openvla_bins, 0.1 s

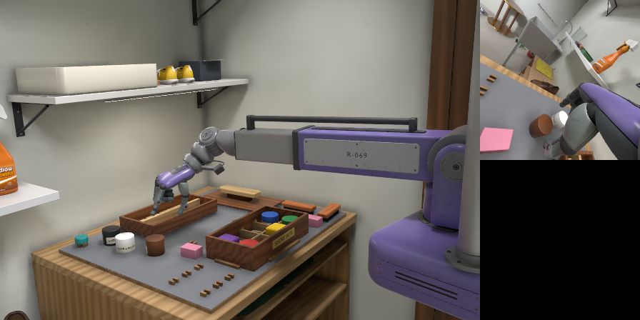R -200 140 1218, -19 95 24, -85 -3 -53, 40, tips 15 7 122, 15 87 122, 6 36 87, -9 32 78, -18 32 70. Base. Camera 535, -3 -97 -22

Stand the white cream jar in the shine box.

111 131 132 127 137 121 107 128 128 128 128 128 128 128 128 128 128 128 128 128 128 128 128 128 128
